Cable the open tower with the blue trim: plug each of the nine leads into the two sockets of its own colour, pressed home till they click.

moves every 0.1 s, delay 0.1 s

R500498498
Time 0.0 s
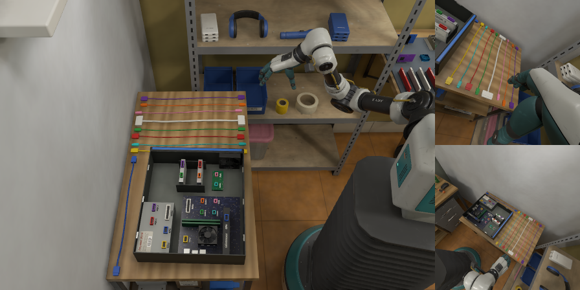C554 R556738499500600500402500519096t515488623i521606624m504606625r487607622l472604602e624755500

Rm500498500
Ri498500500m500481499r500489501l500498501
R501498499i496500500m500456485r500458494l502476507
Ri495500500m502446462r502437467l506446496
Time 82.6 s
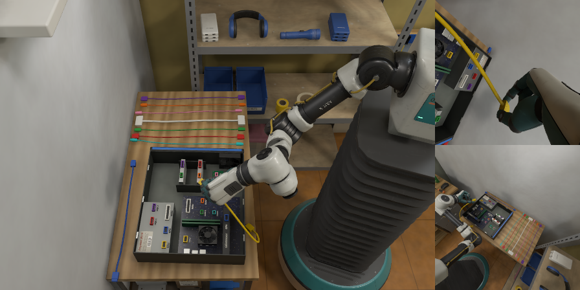C554 R493729385443559556448527419006t516532624i516561625m507545563r490543556l478542550e554731442

R491522501501493476500
R494519503500494476500
R498514505499495476500
R500510507499496475500
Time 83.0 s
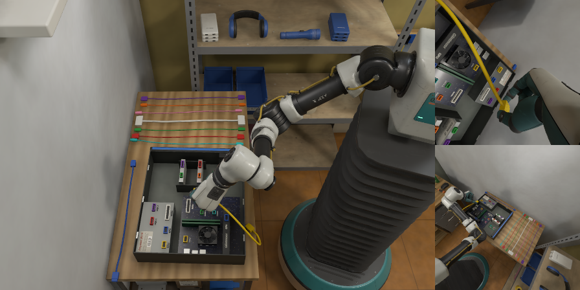C554 R489739386460574554469544416006t516532624i516561625m507545563r490543556l478542550e545721446

R503504508497498475500
R506500508496499475500
R508494508494499476500
R510489507493499476500
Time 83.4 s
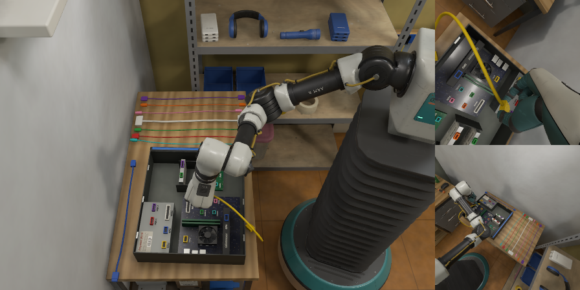C554 R491743389486585551489550414006t516532624i516561625m507545563r490543556l478542550e538710450

R510483506492501477500
R511481504492501480500
R509482503493501484500
R508486502495501489500
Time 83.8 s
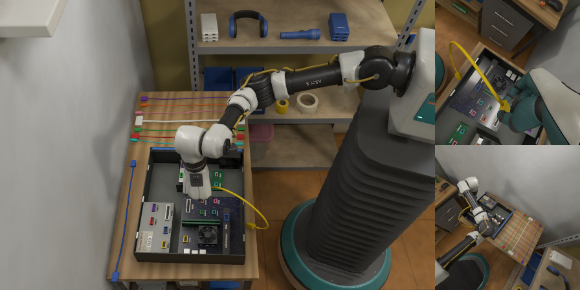C554 R495738391514590542503542409006t515532624i516561625m507545563r490543556l478542550e533699455

R505491501497501494500
hold
hold
hold
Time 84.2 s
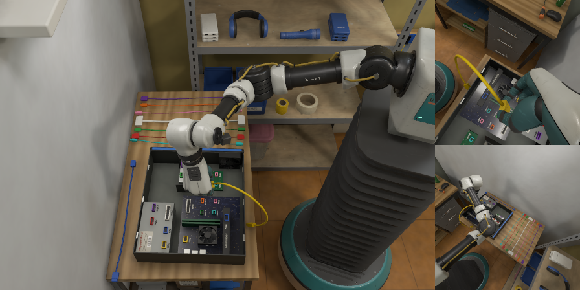C554 R497734391524590538506537407006t515532624i516561625m507545563r490543556l478542550e532695456

hold
hold
R502498501
hold
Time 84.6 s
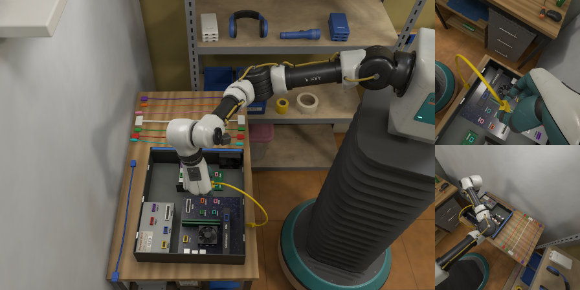C554 R497734391524590538506537407006t515532624i516561625m507545563r490543556l478542550e532695456

R502499501
hold
hold
hold
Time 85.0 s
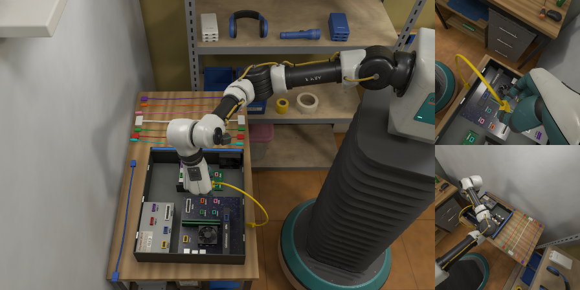C554 R497735391524590538506537407006t515532624i516561625m507545563r490543556l478542550e532695457

B502496501
B507486504
B513472507
R496501499 B519459510
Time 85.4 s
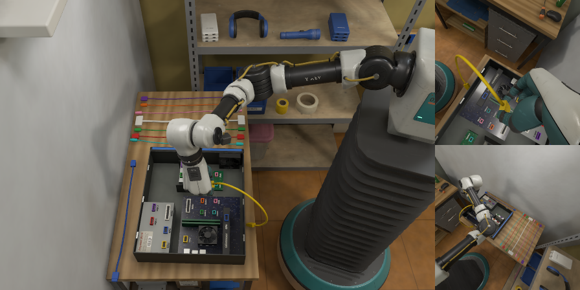C554 R496734391523590538507537407006t515532624i516561625m507545563r490543556l478542550e529695456

B524450513
B527446514
B527446514
B524452513
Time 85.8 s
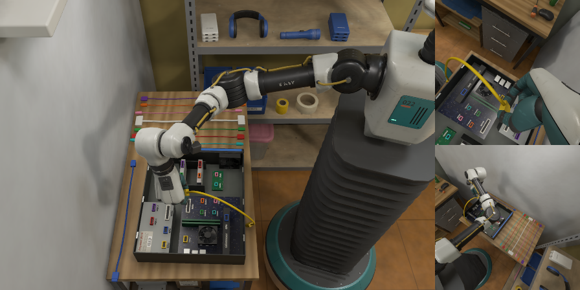C554 R475735383522590538510537408006t515532624i516561625m507545563r490543556l478542550e508695448

B519461511
B513473507
B506487503
hold
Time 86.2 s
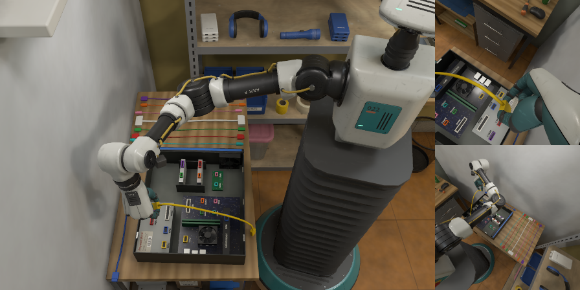C554 R458735373521589540513538408006t515532624i516561625m507545563r490543556l478542550e488694442

hold
R503498502500500500500
hold
hold
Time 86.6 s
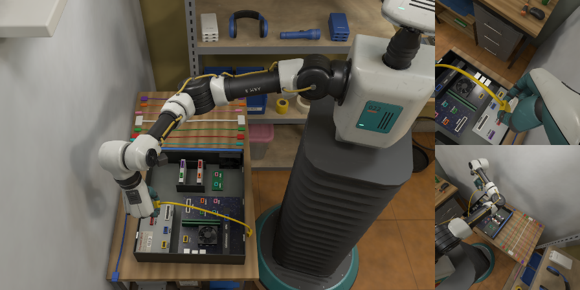C554 R459734374520590540513538408006t515532624i516561625m507545563r490543556l478542550e488694442

hold
hold
hold
hold
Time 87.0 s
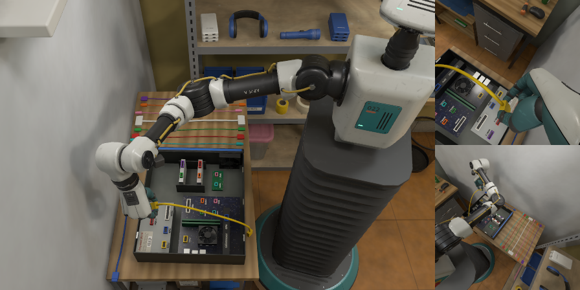C554 R457735374521589540513538408006t515532624i516561625m507545563r490543556l478542550e488695441

hold
R501506497497500498500
R500516493493501496500
R500527489488503494500
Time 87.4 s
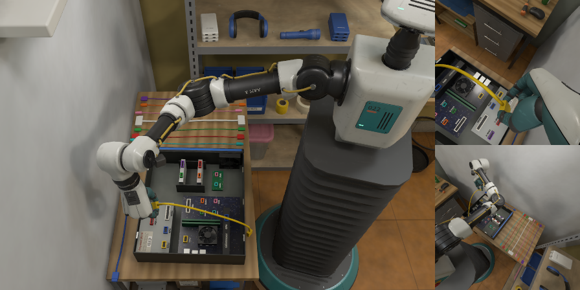C554 R458735373522590538513536408006t515532624i516561625m507545563r490543556l478542550e488695441

R498534487484505494500
R495539487482508495500
R492539490482510496500
R491532494485510498500
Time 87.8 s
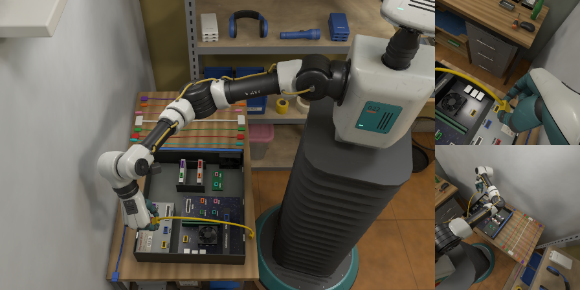C554 R457749367531593518510516402006t515532624i516561625m507545563r490543556l478542550e489699443

R493522497490508500500
R496510499495504501500
R500502500
R501498500499501500500
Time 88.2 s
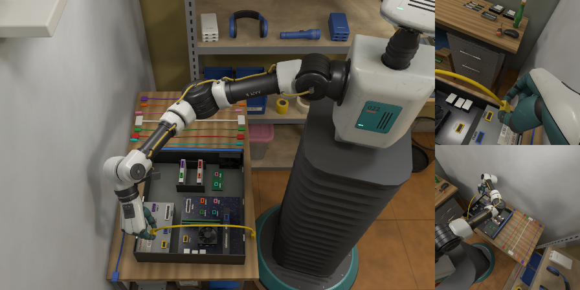C554 R454760365534594500499501400006t515532624i516561625m507545563r490543556l478542550e490701446

hold
R502498501500500500500
hold
R502500501
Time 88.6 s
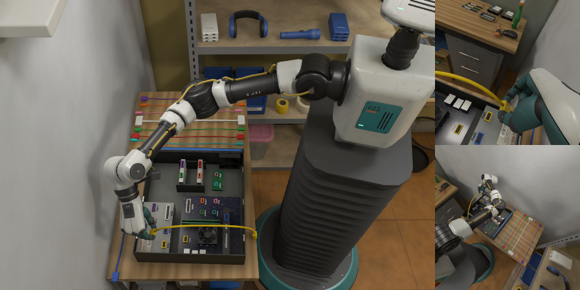C554 R453760365534594499498500400006t514532624i516561625m507545563r490543556l478542550e490701446

R503508500500501499500
R504517500499502498500t503524491
R504522500499503498500
R503523501499503498500
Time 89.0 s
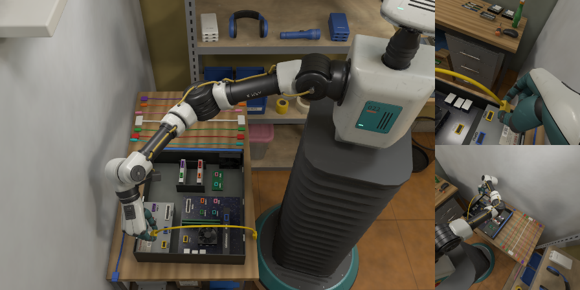C554 R454764365536593499497500400006t515532624i516561625m507545563r490543556l478542550e491704445

R504523500499503498500
R504521500498503498500
R503515500499502499500
R502508501
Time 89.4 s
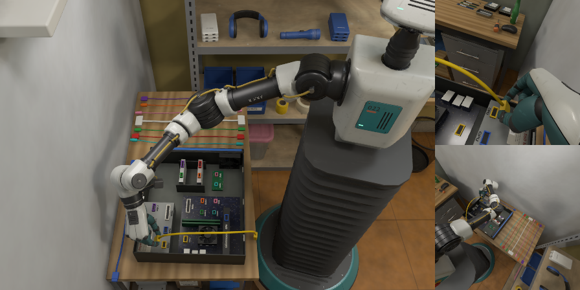C554 R455774365538592495493498400006t515532624i516561625m507545563r490543556l478542550e494710443

hold
hold
hold
hold
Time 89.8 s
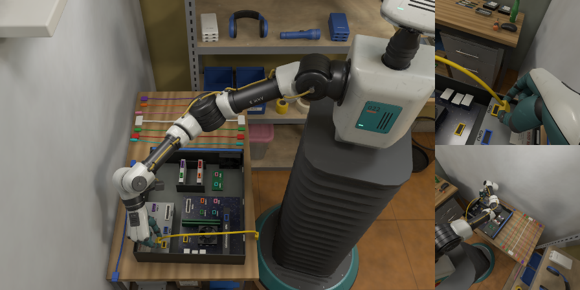C554 R455776365539592495492498400006t515532624i516561625m507545563r490543556l478542550e495712442

hold
R501497500
hold
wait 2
R513499500499503500500
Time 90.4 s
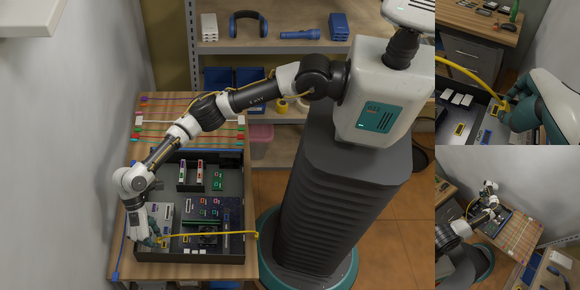C554 R455776365539592495492498400006t515532624i516561625m507545563r490543556l478542550e495711442

R524501499498505500500
R522501501
hold
R503498500
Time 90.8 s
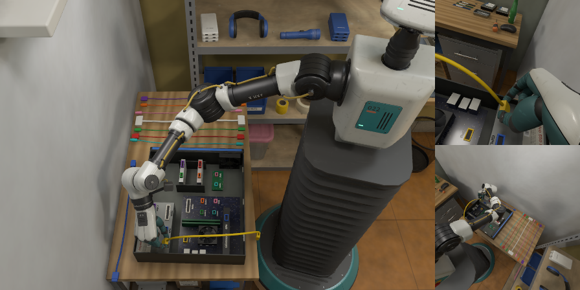C554 R461777365538592492488496401006t515532624i516561625m507545563r490543556l478542550e494709450

R501499499
hold
hold
Rt504524491i504477491
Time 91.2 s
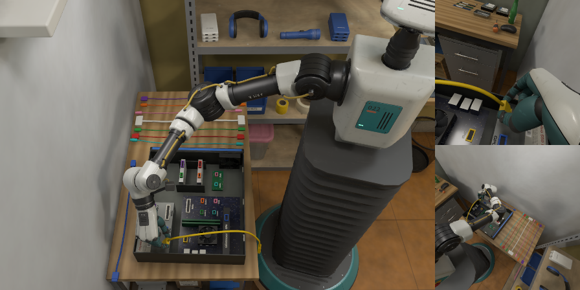C554 R462777364539592492488496401006t515532624i516561625m507545563r490543556l478542550e494709450

R501498500
hold
hold
hold
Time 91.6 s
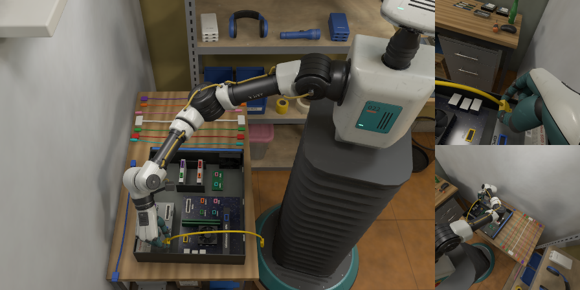C554 R461777364539592492488496401005t515532624i520561626m507545563r490543556l478542550e494709450

R502500500
R502501500
R501503500t506524491i500477490
R500503500
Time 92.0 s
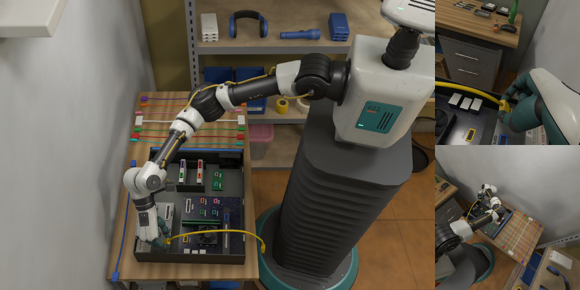C554 R462778364539592492488496401005t515532624i520561626m507545563r490543556l478542550e495709450

R501503500
R501503500501500500500t506524491i494476488
R499502500t507524491i493476488
R497501500
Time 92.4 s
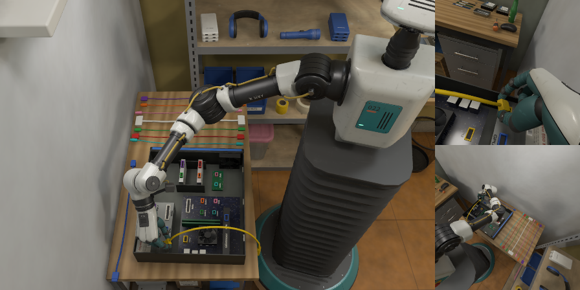C554 R461779364539592492488496401004t515533624i525560625m507545563r490543556l478542550e495711448

R495502501t509524491i499477490
R495502502
R496501501i502480492
R496500502t501525490
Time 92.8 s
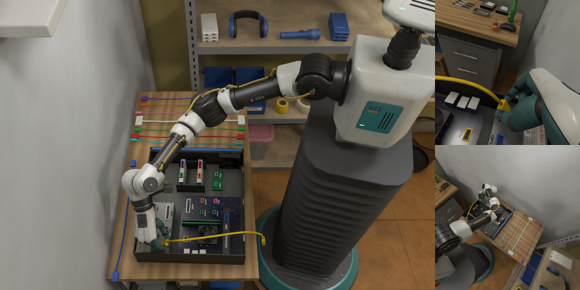C554 R460779364539592492488496401006t521531624i516560625m507545563r490543556l478542550e496712446

R496500503
R496501503t498524491
hold
Rt496523491i504479491
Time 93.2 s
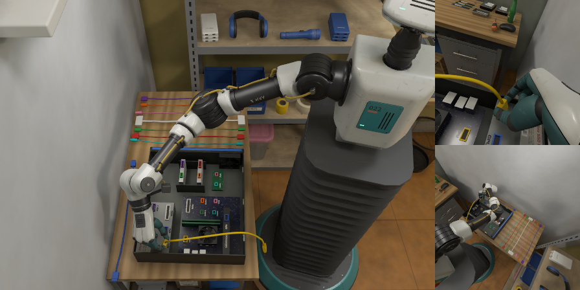C554 R459779364539592492488496401005t523533624i515560625m507545563r490543556l478542550e496712445

hold
hold
Rt495523492i504478492
hold
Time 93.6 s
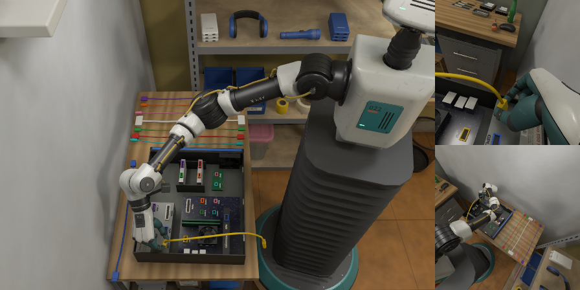C554 R459779364539592492488496401005t523533624i516561625m507545563r490543556l478542550e496712445

hold
hold
Rt496525490
hold
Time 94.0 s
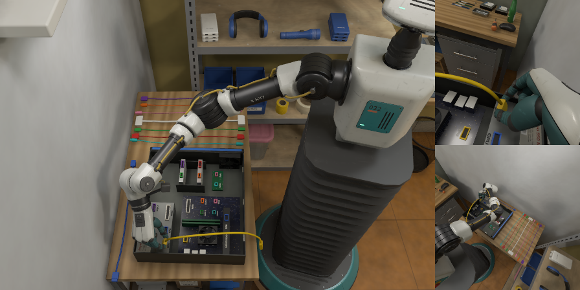C554 R459779364539592492488496401006t521531625i519560625m507545563r490543556l478542550e496712445

hold
hold
hold
hold
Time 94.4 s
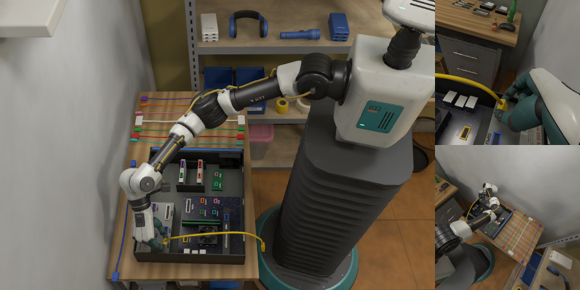C554 R459779365539592492488496401006t520531624i519560625m507545563r490543556l478542550e496712445

hold
hold
hold
hold
